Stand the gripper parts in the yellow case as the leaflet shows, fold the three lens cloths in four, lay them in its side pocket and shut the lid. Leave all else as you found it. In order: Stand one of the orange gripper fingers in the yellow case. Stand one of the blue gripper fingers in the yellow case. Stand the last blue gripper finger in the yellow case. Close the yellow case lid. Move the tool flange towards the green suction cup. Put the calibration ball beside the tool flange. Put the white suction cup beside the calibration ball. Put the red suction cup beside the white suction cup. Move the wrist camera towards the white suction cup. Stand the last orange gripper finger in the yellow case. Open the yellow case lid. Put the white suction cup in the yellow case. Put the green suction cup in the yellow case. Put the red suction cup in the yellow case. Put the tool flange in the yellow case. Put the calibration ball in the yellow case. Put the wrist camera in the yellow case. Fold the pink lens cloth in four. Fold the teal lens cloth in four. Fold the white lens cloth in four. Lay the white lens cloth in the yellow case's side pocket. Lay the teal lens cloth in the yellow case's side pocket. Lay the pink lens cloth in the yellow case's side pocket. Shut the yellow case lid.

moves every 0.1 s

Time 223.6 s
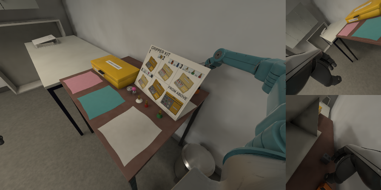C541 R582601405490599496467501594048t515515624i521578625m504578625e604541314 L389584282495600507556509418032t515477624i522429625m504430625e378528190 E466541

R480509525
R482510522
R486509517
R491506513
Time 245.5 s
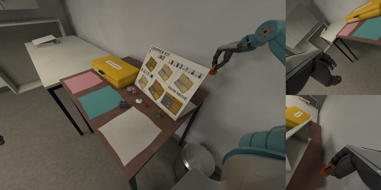C541 R596562382489599509482489598009t514533624i519556626m504558625e620546290 L389584282495600507556509418032t515477624i522429625m504430625e378528191 E466541

R487454483504499501500
R483454484505499500500
R481456484505499499500e497496507
R474460484504499499500e495496511
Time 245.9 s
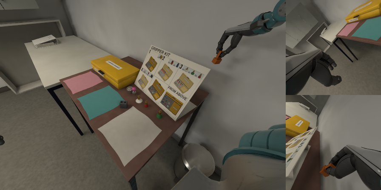C541 R589543375489598516480482596009t514533624i519556626m504558625e620545291 L389584282495600507556509418032t515477624i522429625m504430625e378528191 E466541

R467466486503499499500
R459477489502498499500
R453488491501497499500
R450495492501497499500
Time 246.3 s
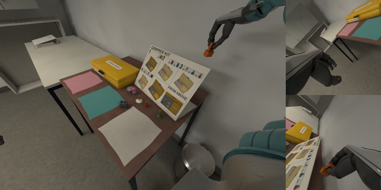C541 R571534370491598519477479595009t514533624i519556626m504558625e617541297 L389584282495600507556509418032t515477624i522429625m504430625e378528191 E466541

R449498493500497499500
R449503493500497499500
R450507493499497499500
R451512493499497498500
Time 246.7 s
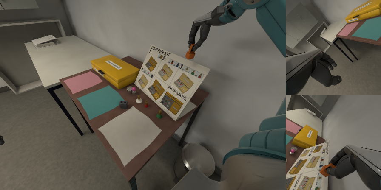C541 R550536367492598518473480594009t514533624i519556626m504558625e612537304 L389584282495600507556509418032t515477624i522429625m504430625e378528191 E466541

R453515493499497498500
R457517493499498499500
R462516493499498499500
R470513494499498499500
